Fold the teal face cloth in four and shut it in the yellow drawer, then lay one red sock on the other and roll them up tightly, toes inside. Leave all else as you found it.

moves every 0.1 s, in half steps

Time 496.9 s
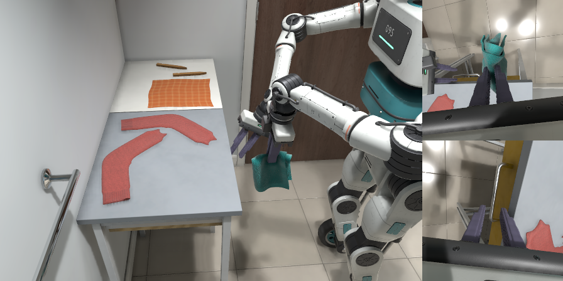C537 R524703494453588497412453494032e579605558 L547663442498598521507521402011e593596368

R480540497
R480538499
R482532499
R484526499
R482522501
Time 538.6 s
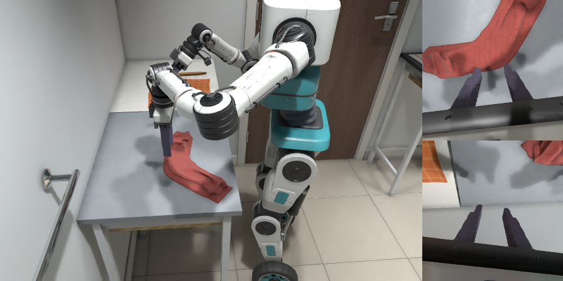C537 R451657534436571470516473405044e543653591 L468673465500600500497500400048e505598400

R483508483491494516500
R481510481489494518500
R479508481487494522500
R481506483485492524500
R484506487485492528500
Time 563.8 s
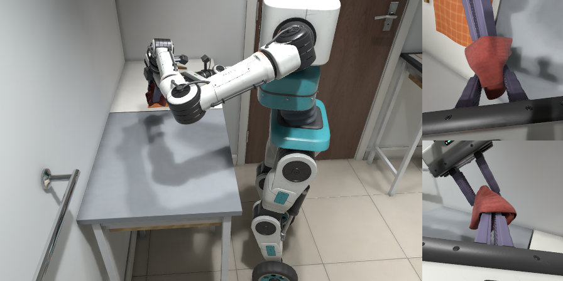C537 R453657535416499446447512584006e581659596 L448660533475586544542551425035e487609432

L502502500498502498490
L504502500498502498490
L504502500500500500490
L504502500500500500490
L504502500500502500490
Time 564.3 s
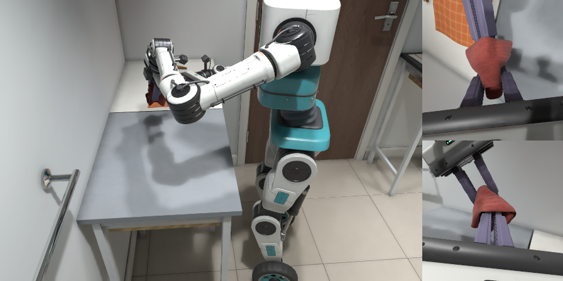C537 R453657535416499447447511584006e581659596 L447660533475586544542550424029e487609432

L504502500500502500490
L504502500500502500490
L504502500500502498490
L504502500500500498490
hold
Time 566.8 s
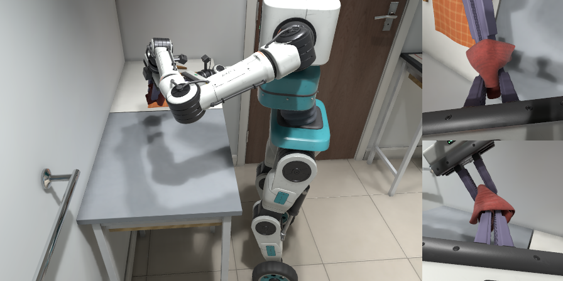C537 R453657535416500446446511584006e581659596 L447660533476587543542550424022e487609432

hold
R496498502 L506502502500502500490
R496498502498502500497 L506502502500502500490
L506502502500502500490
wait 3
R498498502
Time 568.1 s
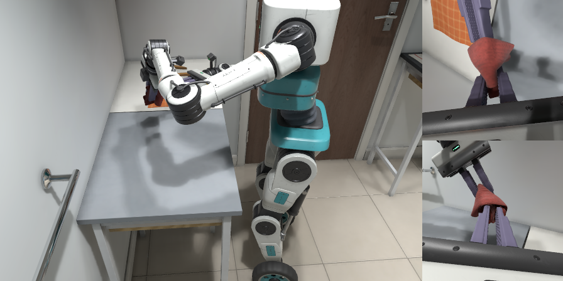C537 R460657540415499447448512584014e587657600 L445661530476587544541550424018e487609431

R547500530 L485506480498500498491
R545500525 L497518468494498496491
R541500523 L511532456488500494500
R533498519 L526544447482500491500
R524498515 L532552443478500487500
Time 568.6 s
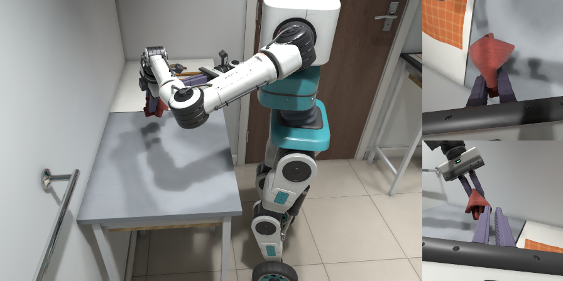C537 R471656546415499447447512584011e601654601 L447669519481592534544539419017e489609427

R514500508 L532556441474500485500
R508502504500500500503 L532554441471500483500e496494506
R504500502 L534546441469500483500
R502500502 L534538441469500483500
L532532441471500483500
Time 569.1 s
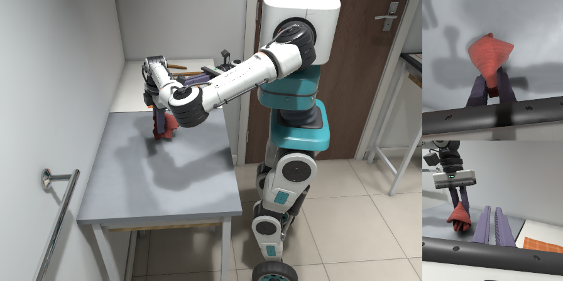C537 R473657547415499447447512584013e604653600 L456682503496600508547510412017e488609428

L528526445474500485500
L525518455478500489500
L523516463484498491500
L515512472490498494500
L511508480492500496500
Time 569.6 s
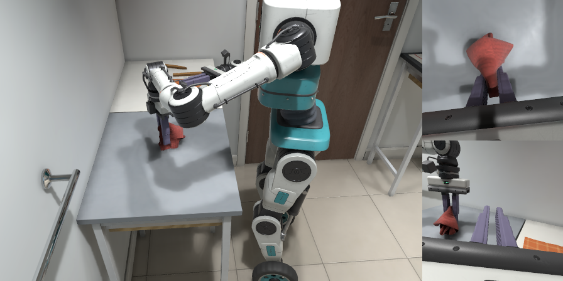C537 R473657547415499447447512584014e604653600 L462686492504600494548493413017e489609428

hold
hold
hold
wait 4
R500500500500500500536 L500502498500500500540
L500500498500500500540
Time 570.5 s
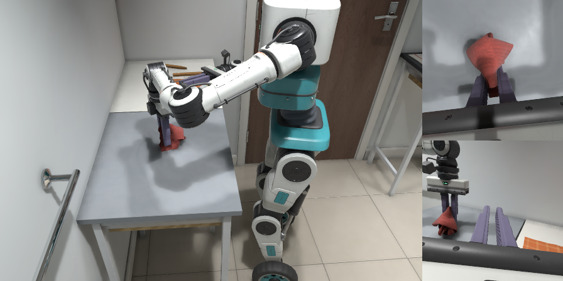C537 R473657547415499447447512584014e604653600 L462686492504600493548492413017e489610428

L500500500498500500540
L500500500498500500540
L500500500500500500526
hold
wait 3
L500498500
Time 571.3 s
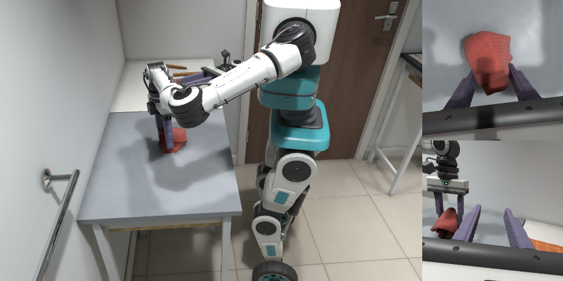C537 R473657547415499447447512584050e604653600 L462686492504600493548492413064e489610428

L500496500
L500490500
R502500502 L500478500
R504500502 L500460500
R506500502 L500446500
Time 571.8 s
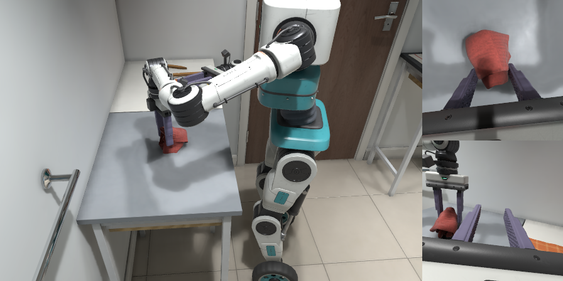C537 R473657548415499447447512584050e604653600 L462681492504600493548492413064e488608427

R506500504 L500436498e490466498
R508500504 L500428496
R510500504 L500420490504500500500
R510500506 L501418484508500502500
R510500506 L501420478508500504500
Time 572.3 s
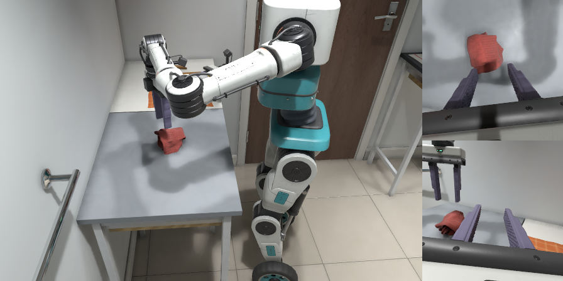C537 R476657549415499447447512584050e607652599 L462661490502600496548495412064e488599422

R510500506 L501430480506500504500
R506500504 L500450486504500502500
R502500502 L500472492504500500500
hold
hold
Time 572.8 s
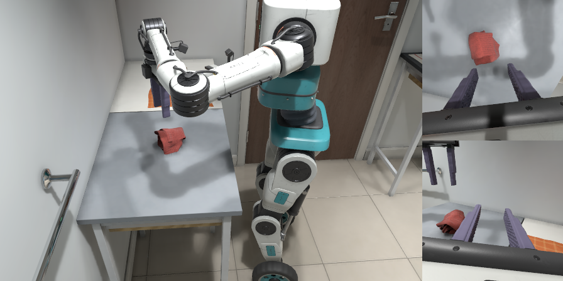C537 R477657550415499447447512584050e608651599 L462649486500600500548500412064e490594417

hold
hold
hold
hold
hold
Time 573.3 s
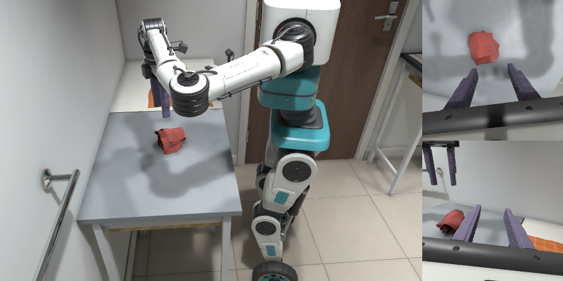C537 R477657550415499447447512584050e608651599 L462649486500600500548500412064e490594417

hold
hold
hold
hold
hold
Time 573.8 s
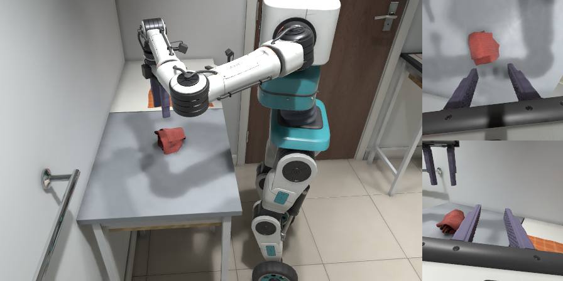C537 R477657550415499447447512584050e608651599 L462649486500600500548500412064e490594417

done
